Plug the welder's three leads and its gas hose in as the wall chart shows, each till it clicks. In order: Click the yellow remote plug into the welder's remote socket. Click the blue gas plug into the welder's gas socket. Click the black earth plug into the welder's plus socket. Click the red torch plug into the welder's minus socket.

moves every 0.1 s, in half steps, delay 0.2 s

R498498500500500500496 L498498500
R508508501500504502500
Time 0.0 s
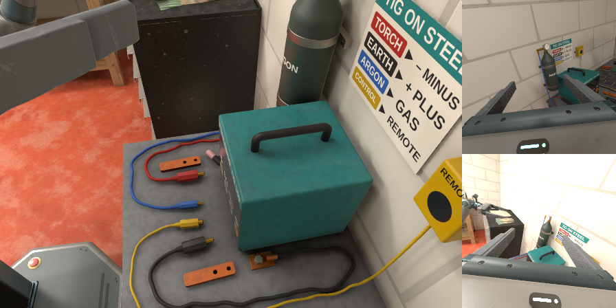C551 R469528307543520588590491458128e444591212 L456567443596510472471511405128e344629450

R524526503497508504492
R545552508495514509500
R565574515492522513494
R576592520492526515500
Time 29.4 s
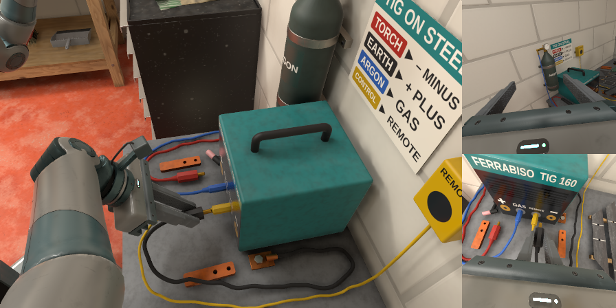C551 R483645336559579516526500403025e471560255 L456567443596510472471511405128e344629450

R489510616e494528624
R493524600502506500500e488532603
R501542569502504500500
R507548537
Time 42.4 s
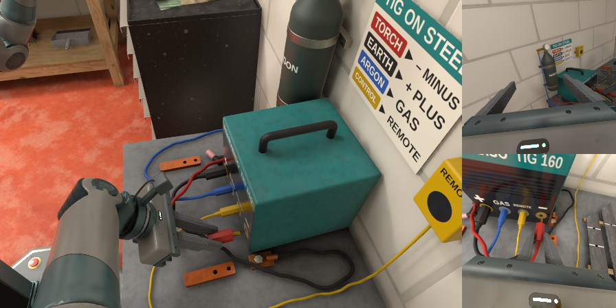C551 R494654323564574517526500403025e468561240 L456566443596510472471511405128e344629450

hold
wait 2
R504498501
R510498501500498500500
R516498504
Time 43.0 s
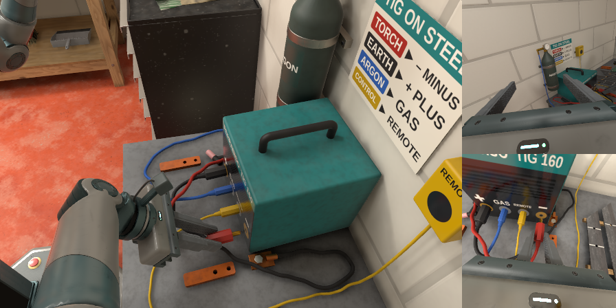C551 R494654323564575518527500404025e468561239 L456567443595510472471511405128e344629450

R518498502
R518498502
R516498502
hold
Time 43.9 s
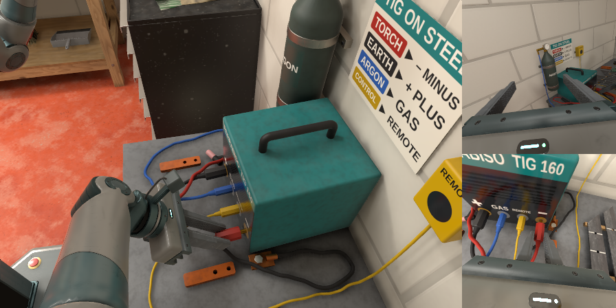C551 R498654324564575518527500404025e468560240 L456567443595510472471511405128e344629450

R535498507
R538500505503500494500
R544500506503500492500
R544500504
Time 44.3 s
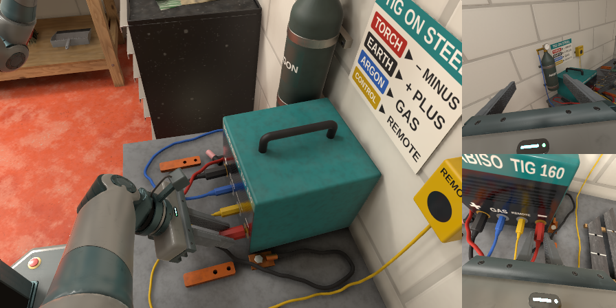C551 R500654324564575518527500404025e469559241 L455566443595510472471511405128e344629450

hold
hold
hold
hold
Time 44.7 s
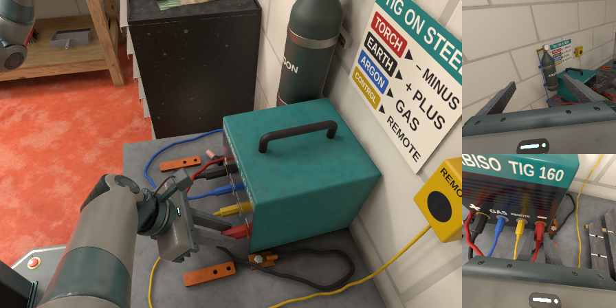C551 R501654325563575518527501404025e469559241 L455566443596510472471511405128e344629450

R522500501501502494500
R510498499501500496500
R502498498e500500500
R496498497500500498500
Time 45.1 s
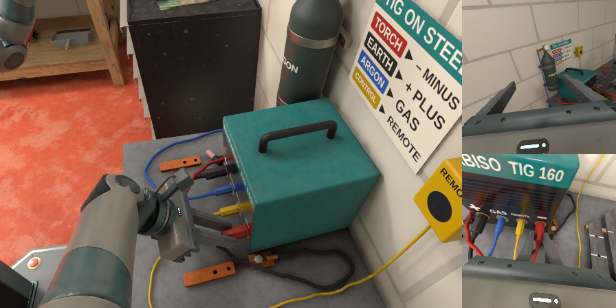C551 R501654325563575518527500404024e469559241 L455566443596510472471511405128e344629450

R496498497
hold
R496498497
hold
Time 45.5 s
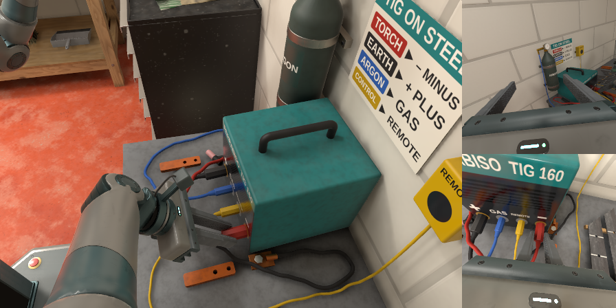C551 R501654325563575518527500404024e469559241 L456567443596510472471511405128e344629450

hold
R496498497502500498518
R498498498
R498494498
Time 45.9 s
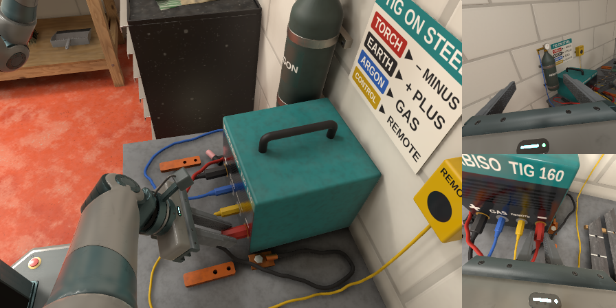C551 R501654325563575518527500404026e469559241 L456567443595510472471511405128e344629450

R498488498
R492474497
R487458494500500500505
R473436492e503454490
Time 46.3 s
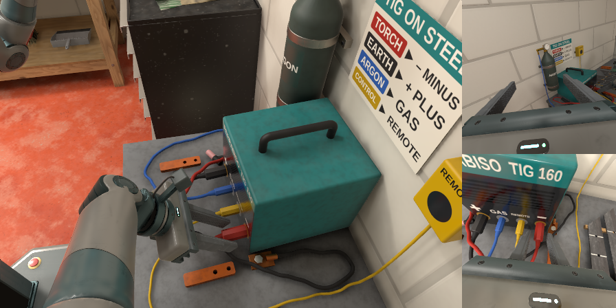C551 R501654325564575519527501404042e469559240 L456567443595510472471511405128e344629450

R463418489500500500512
R450408485
R446406483500500500508e496444481
R448416483e498444486
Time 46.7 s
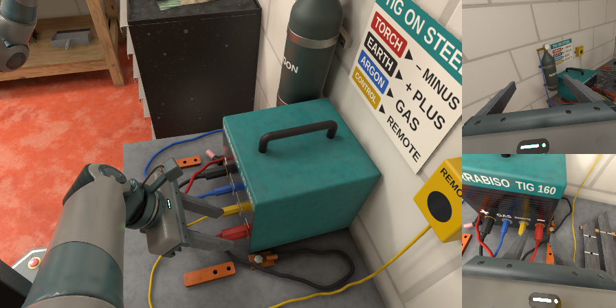C551 R498645324564575519527501404059e469553238 L456567443595510472471511405128e344629450

R453428486500500500503
R465450489
R477464491
hold
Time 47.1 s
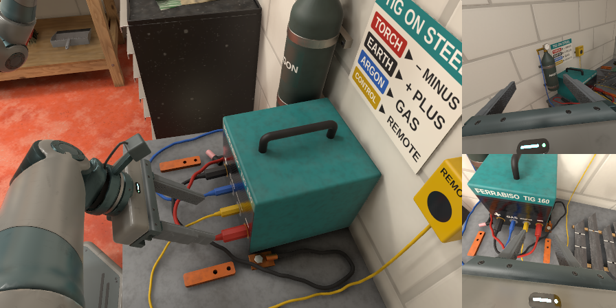C551 R489630321564575519527501404070e469543235 L456567443595510472471511405128e344629449

hold
hold
hold
hold
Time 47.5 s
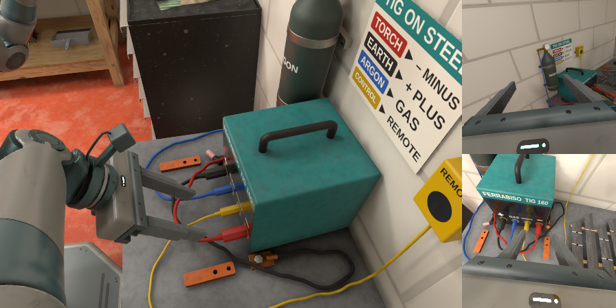C551 R486626320564575519527501404070e468541234 L456567443595510472471511405128e344629450

hold
hold
hold
hold
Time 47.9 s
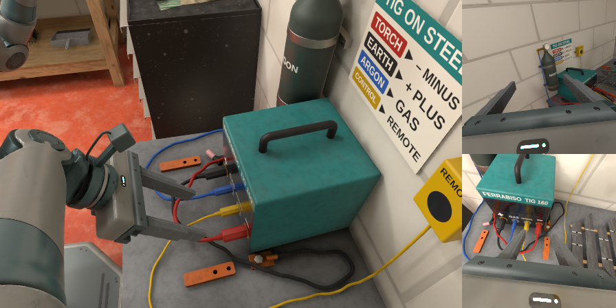C551 R486626320564575519527501404070e468541234 L456567443595510472471511405128e344629450

hold
hold
hold
hold
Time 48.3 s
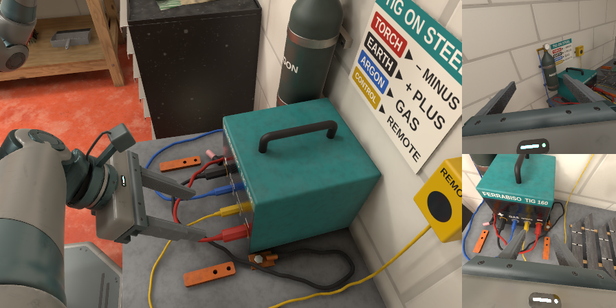C551 R486626320564575519527501404070e468541234 L456567443595510472471511405128e344629450

done
